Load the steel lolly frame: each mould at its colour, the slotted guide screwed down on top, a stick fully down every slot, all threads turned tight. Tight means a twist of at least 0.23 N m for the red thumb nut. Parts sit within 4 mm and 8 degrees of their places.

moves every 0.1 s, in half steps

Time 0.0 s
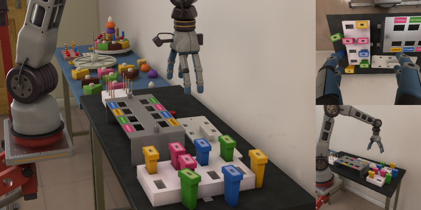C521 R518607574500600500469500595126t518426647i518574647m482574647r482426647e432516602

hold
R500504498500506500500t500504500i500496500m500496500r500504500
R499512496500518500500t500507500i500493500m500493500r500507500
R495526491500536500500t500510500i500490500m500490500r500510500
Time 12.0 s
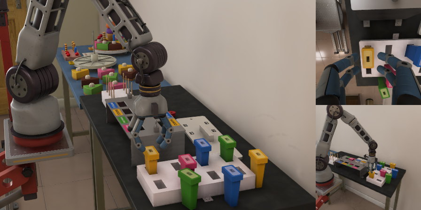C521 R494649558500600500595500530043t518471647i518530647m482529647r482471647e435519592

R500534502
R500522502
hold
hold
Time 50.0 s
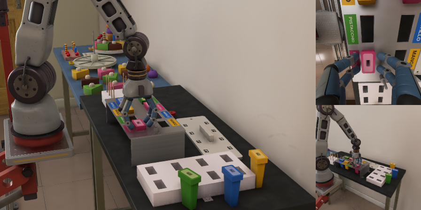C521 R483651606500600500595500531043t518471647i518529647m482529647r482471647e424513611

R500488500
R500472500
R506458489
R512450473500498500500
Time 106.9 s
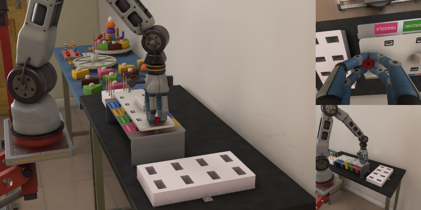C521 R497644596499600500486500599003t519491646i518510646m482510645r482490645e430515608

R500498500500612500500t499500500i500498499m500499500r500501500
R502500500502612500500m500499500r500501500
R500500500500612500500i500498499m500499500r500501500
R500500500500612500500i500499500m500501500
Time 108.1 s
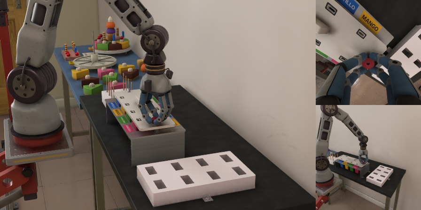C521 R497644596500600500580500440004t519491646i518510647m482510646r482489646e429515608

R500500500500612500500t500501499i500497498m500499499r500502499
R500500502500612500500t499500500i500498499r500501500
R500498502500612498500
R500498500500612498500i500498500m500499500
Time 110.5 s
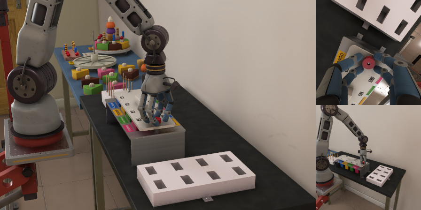C521 R497644596500600500441500419025t519480646i518521646m482520647r482480646e430515608

R500500500500388500500
R500500500500388500500
R500500500500390500500
R500500500500390500500
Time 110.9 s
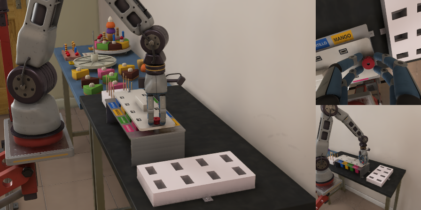C521 R497644596500600500515500401025t519480646i518521646m482520647r482480646e430515608

R500500500500390500500
R500500500500390500500
R500500500500388500500
R500500500500388500500
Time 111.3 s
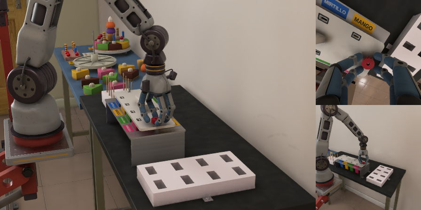C521 R497644596501600500580500441025t519480646i518521646m482520647r482480646e430515608

R500500500500390502500
R500500500498390502500
R500500500500390500500
R500500500500390500500
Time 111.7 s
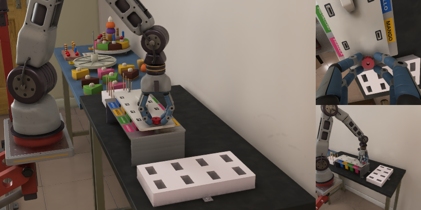C521 R497644596500600500600500505025t519480646i518521646m482520647r482480646e430515608

R500500500500388500500
R500500500500388500500
R500500500500390500500
R500500500500390500500
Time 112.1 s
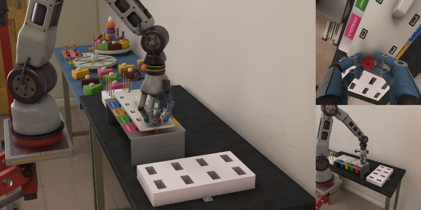C521 R497644596500600500560500580025t519480646i518521646m482520647r482480646e430515608

R500500500500390500500
R500500500500390500500
R500500500498388500500
R500500500498388500500t500501500i500499500m500498500r500501500
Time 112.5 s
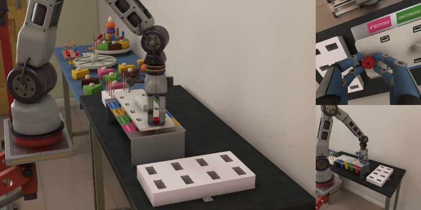C521 R497644596500600500487500599025t519480646i518521646m482520647r482480646e430515608

R500500500500390500500t500504500i500495500m500495500r500505500
R500500500500390502500
R500500500500390500500t500504500i500495500m500495500r500505500
R500500500500396500500t500504500i500495500m500495500r500505500
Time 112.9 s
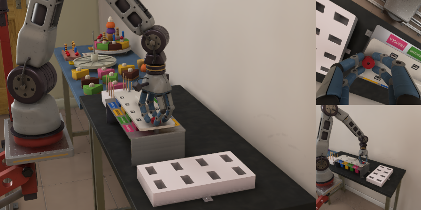C521 R497644596500600500421500561017t519483646i518516646m482516647r482484646e430515608

R500500500500432500500t500504500i500495500r500505500
R500500500498472500500t500504500m500497500
R500500500t500502499i500496498m500495498r500504498
R500500500500500500500t500505497i500490495m500490495r500509495
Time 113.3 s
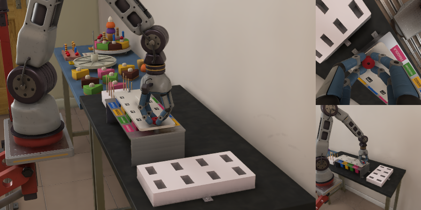C521 R497644596500600499406500535010t519487646i518513647m482513647r482489646e430515608

Rt500507496i500488494m500487494r500511494
Rr500509496
Rt500507497r500509496
Ri500489495m500489495
Rm500488495r500510496
R500496498t500507497
Rt500508497i500488495
Ri500487494m500487494r500511495
Rt499510496i500485494m500485493r500513494
Rm500484493
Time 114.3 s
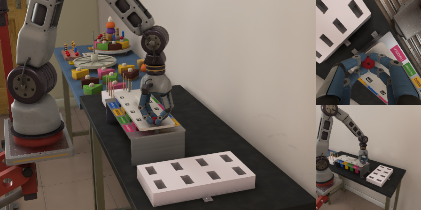C521 R497644596500600500406500535006t519489645i518510645m482510645r482491645e430515608

R502496500500524500500
R502496500500566500500i500485493
R500496500500598500500m500487494
R500496498500610498500t500510495m500489494
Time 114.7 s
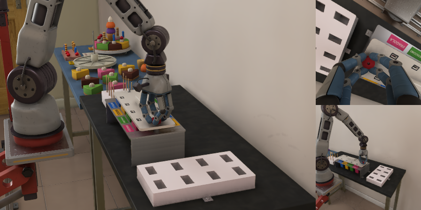C521 R497644596499600500433500575005t519489645i518510645m482507645r482492644e430515608

R500496500500612498500
R500496500500612500500
R500496500500612500500
R500496500500612500500
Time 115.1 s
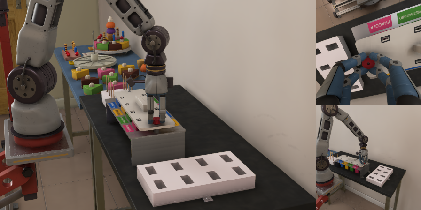C521 R497644596499600500506500600004t519490645i518509645m482507644r482492644e430515608

R500496500500612498500t499509496m500487494r500513494
R500496500502612498500
R500496500502612500500
R500496500500612500500
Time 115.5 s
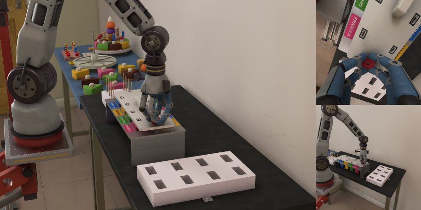C521 R497644596499600501575500566002t519490644i518508645m482507644r482492644e430515608

R500496500500612500500
R500496500500612498500
R500496500500612500500
R500496500500610500500
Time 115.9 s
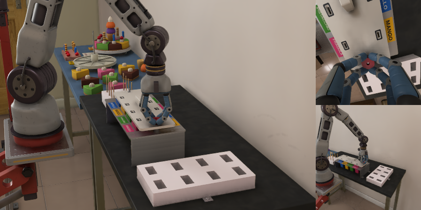C521 R497644596500600500600500494002t519490644i518508645m482507644r482492645e430515608

R500496500502612500500
R500496500500612498500
R500496502500612498500
R502496502500612498500
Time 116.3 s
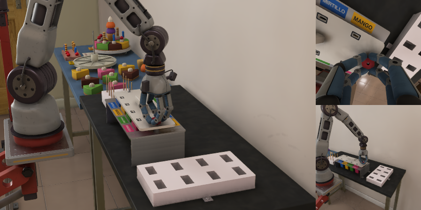C521 R497644596500600500566500425002t519490644i518508645m482507645r482492645e430515608

R502496502500612500500
R502496500500612500500
R502496500500612498500
R502494500500612498500
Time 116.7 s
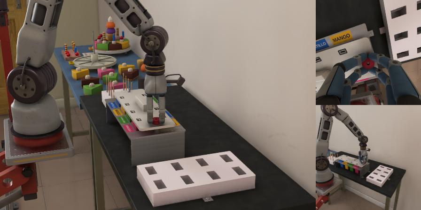C521 R497644596500600500494500400002t519490644i518508645m482507645r482492645e430515608

R502494500500612498500
R502496500500612500500t499507497i500488494m500488494r500512494
R502494500500612500500
R502494500500612500500
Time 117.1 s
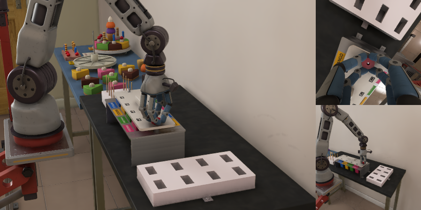C521 R497644596500600500425500434002t519490645i518508645m482507645r482492645e430515608

R502494500500612498500t499505498i500490495m500491495r500509495
R502494500500612498500t500499499i500499498m500500498r500501498
R502496500500584500500t500492501i500508501m500509501r500491501
R502496500500538500500t500490502i500511502m500512502r500487502
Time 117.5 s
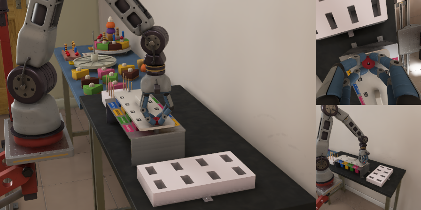C521 R497644596500600500400500494010t519486645i518512645m482511645r482489644e430515608

R500496500500504500500t499490503i500512502m500513503r500486503
Rt499495502i500510502m500511502r500492502
Rt500499500i500504500m500504500
Ri500500499m500500499r500501500
Ri500498500m500498500r500501500
hold
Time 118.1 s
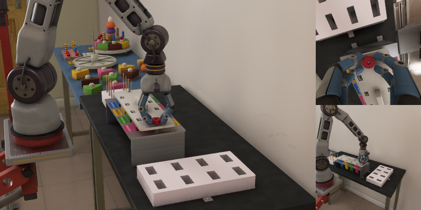C521 R497644596500600500400500493025t519480646i518521647m482521647r482480647e430515608

Ri500499500
R500502500
hold
R500502500
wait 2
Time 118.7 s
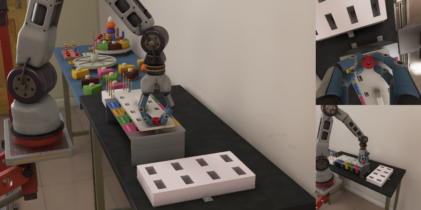C521 R497644596500600500400500493024t519480646i518520646m482521647r482480647e430515608

R500500500500456500500
R500500500498412500500
R500500500498392500500
R500500500500390500500
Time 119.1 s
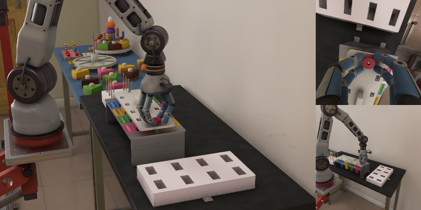C521 R497644596501600499420500440024t519480646i518520646m482521647r482480647e430515608

R500500500500390502500
R500500500500390500500
R500500500500388500500
R498500500500388500500
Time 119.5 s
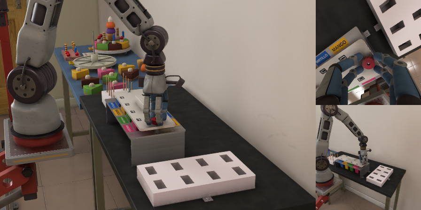C521 R497644596501600500486500401024t519480646i518520646m482521647r482480647e430515608

R500500500500390500500
R500500500500390500500
R500500500500390500500
R500500500500390500500
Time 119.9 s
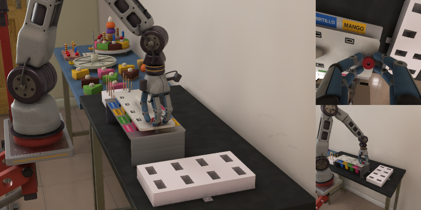C521 R497644596501600501560500420024t519480646i518520646m482521647r482480647e430515608

R500500500500390500500
R500500500498388502500
R500500500498388500500
R500500500500390500500
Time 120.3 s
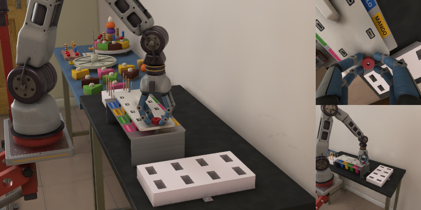C521 R497644596500600500599500485024t519480646i518520646m482521647r482480647e430515608

R500500498500390500500
R500500500500390502500
R500500500500388502500
R500500500500388500500
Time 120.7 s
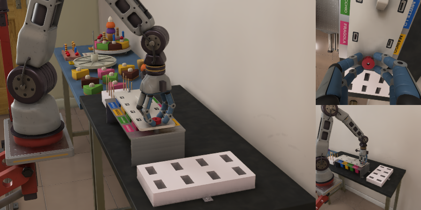C521 R497644596499600500581500559024t519480646i518520646m482521647r482480647e430515608

R500500500500390500500
R500498500500390500500
R502500500500390500500
R500500500500390500500
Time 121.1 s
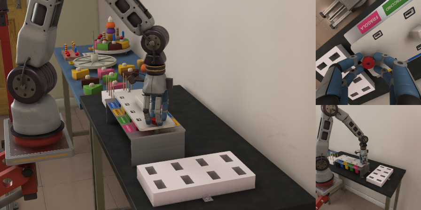C521 R497644596500600500517500599024t519480646i518520646m482521647r482480647e430515608

R500500500498390500500
R500500500498388500500t500501500i500499500m500497500r500502500
R500500500500388500500t500505500i500496500m500494500r500505500
R500500500500390502500r500505500
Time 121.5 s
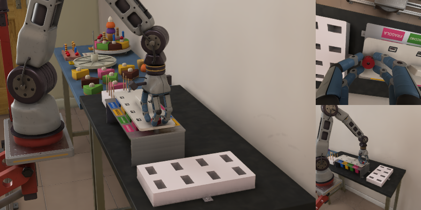C521 R497644596500600500442500582020t519482646i518518646m482517647r482482647e430515608

R500500500500390500500t500505500i500496500m500494500r500505500
R500500500500396500500t500505500i500496500m500495500r500505500
R500500500500432500500i500496500
R500500500500472500500t500501500i500499500m500497499r500502499
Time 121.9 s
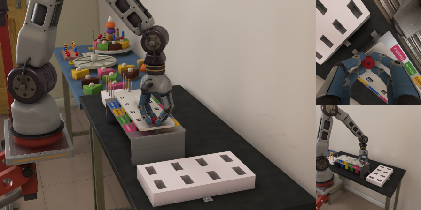C521 R497644596500600500407500536010t519488646i518514646m482512647r482487647e430515608

Rt500504498i500493498m500491497r500508497
Rt500507497i500488495m500487494r500512495
R500500500500508500500t500505498i500491497m500490496r500509497
R500498500500544500500t500505498i500491497m500490496r500510496
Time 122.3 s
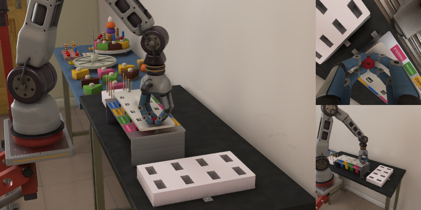C521 R497644596500600500408500539006t519489646i518512646m482510646r482489646e430515608

R500498500500584500500i500493497m500491496r500509496
R500498500500606500500r500508496
R500498500500612500500r500509496
R500498500500612500500t499506498i500492497m500490496r500510496
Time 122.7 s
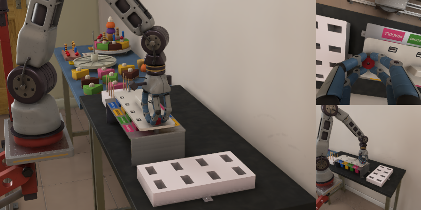C521 R497644596500600500458500591006t519489646i518512646m482510646r482489646e430515608

R500498500500612500500t499506497i500490496m500489495r500511495
R500498500500612500500
R500498500500612500500i500491496
R500498500500612498500
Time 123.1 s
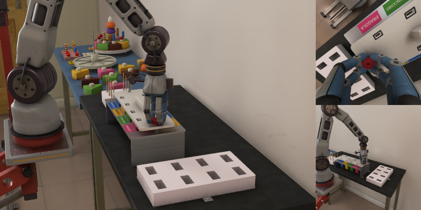C521 R497644596499600500535500594006t518489645i518511646m482509646r482490646e430515608

R500498500500612498500t500508497i500490495m500487494r500513494
R500498500500612500500i500489495m500486494r500514494
R500498500502612500500i500488495
R500498500500612500500i500489495
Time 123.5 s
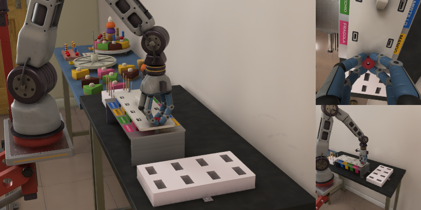C521 R497644596500600501591500542005t519490646i518511645m482509646r482490646e430515608

R500498502500612498500m500488494r500513494
R500498502500612500500i500490496m500488495r500512495
R500498502500612498500t500506497i500491496m500489495r500511495
R500498502500612500500m500490495
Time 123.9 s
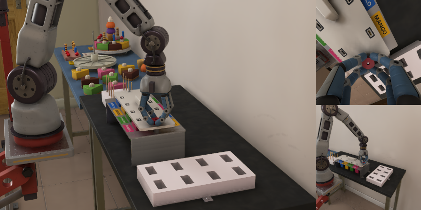C521 R497644596500600500594500465006t519490645i518511645m482509646r482490646e430515608

R500498502500612498500i500492497r500511496
R500498502500612500500
R502498502500612500500i500490496m500488495r500512495
R502498500502612500500t499507497i500489495m500487494
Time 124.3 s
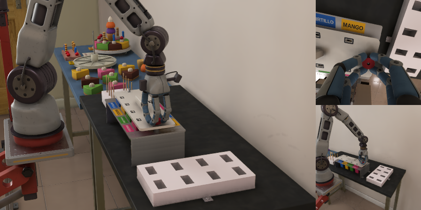C521 R497644596500600500541500409006t519490645i518511646m482510646r482490646e430515608

R502498500500612498500
R502498500500612498500
R502498502500612498500i500490496
R502498500500612500500t500506498
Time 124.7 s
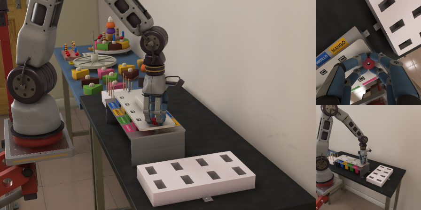C521 R497644596501600500465500407006t519490645i518511646m482510646r482490646e430515608

R502496500500612500500
R502496500500612500500
R502498500500612498500t500505498i500492497m500491496r500509496
R502498500500612500500t500502499i500497499m500497499r500503499
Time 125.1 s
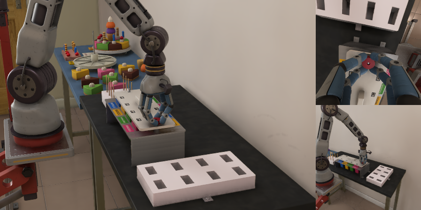C521 R497644596500600500409500459006t519490646i518512646m482510646r482490646e430515608

R500496500500604500500t500499500i500500499m500501500r500499500
R500498500500562500500i500501500
R500498500500518500500t500499500r500499500
Rt500499500i500501500m500500499r500499500
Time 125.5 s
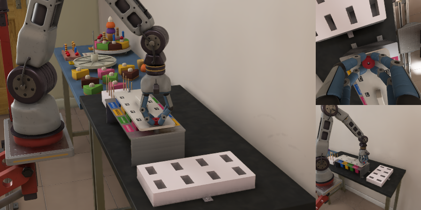C521 R497644596500600500400500494009t519488646i518513646m482512647r482488646e430515608

R500498500500496500500t500497500i500503500m500502500r500497500
Rt499492500i500507500m500508500r500492500
Ri500509500m500510500r500492500
R500500500500494500500i500505500m500507500
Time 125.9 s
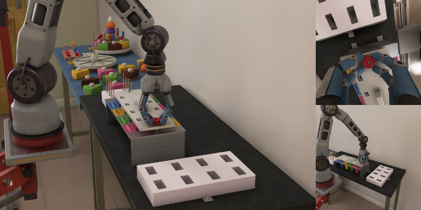C521 R497644596500600500400500493023t518481646i518520646m482519646r482482646e430515608

R500500500500456500500m500503500
R500500500500416500500i500499500
R498500500500394500500
R498500500500390500500
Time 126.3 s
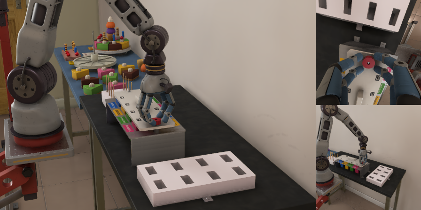C521 R497644596500600500420500440024t518480646i518520646m482521646r482480646e430515608

R500500500500390500500
R500502500498390500500
R500502500498390500500
R500500500500388500500
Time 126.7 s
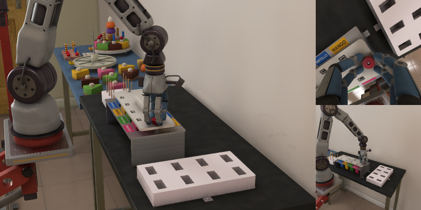C521 R497644596501600500476500403024t518480646i518520646m482521646r482480646e429515608

R500500498500388502500
R500500500500390502500
R500500500500390500500
R500500500500390500500
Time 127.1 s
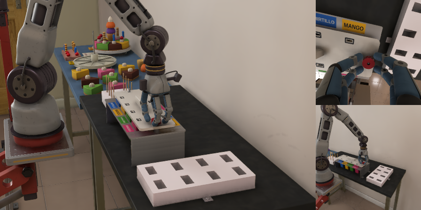C521 R497644596500600500559500419024t518480646i518520646m482521646r482480646e430515608

R500500500500388500500
R500500500500388500500
R500500500500390500500
R500500500500390500500
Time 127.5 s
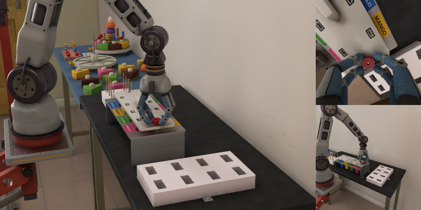C521 R497644596500600500599500484024t518480646i518520646m482521646r482480646e430515608

R500500500500388502500
R500500500500388502500
R500500500500390500500
R500500500500390500500
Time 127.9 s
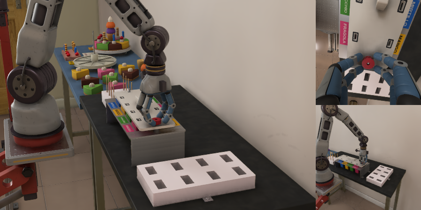C521 R497644596500600501581500558024t518480646i518520646m482521646r482480646e430515608

R500500500500390500500
R502500500500388500500
R500498500500388500500
R500500500498390500500
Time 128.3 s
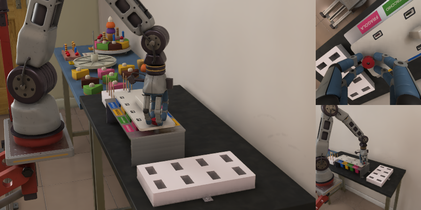C521 R497644596499600500516500599024t518480646i518520646m482521646r482480646e430515608

R500500500498390500500
R500500500500390500500m500499500r500501500
R500500500500388500500t500504500i500496500m500495500r500504500
R500500500500388500500t500507500i500493500
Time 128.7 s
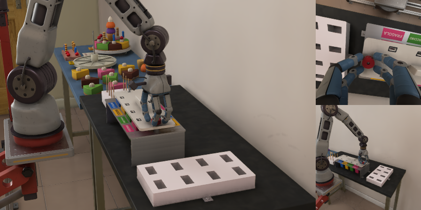C521 R497644596500600500442500581021t518482646i518519646m482518646r482481646e430515608

R500500500500390500500t500503500i500496500m500495500r500504500
R500500500500396502500t500503500i500496500m500495500r500504500
R500500500500432500500t500503500i500496500m500495500r500504500
R500500500500472500500r500504500
